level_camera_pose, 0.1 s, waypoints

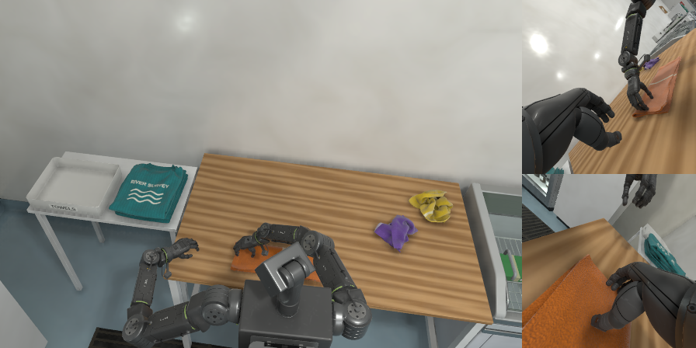R -19 1630 1073, -2 100 0, -99 -2 13, 53, tips 13 6 104, 18 72 105, 4 72 105, -10 71 102, -23 70 92. L -232 1525 1010, 46 82 35, -65 58 -50, 24, tips 12 -21 104, 18 -58 105, 3 -58 105, -11 -58 102, -23 -60 92. Base. Camera 1651, 2 72 69, 100 -3 0
R495908518498600500401498513053t500500500i500500500m500500500r500500500l500500500 L442881503546582535435558450024t500500500i500500500m500500500r500500500l500500500 B500500500

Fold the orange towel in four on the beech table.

R497908518498600500401498514039t500507500i500492500m500492500r500492500l500490500 Lr500501500l499501500 B500499500
